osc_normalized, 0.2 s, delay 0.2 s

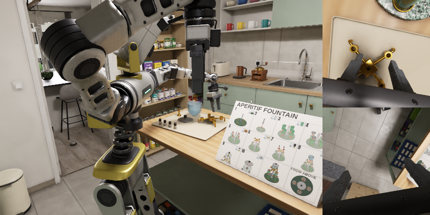R 330 -289 462, 0 0 -100, 0 100 0, 110. L 386 631 110, 17 -10 -98, -52 -86 0, 53. Base. Camera 362 -798 555, -23 93 -29, 97 23 -5

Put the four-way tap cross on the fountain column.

[0.000, 0.000, 0.000, 0.000, 0.000, 0.000, -1.00, -0.031, 0.033, -0.020, 0.013, 0.019, 0.008, -0.27, 0.000, 0.000, 0.000]
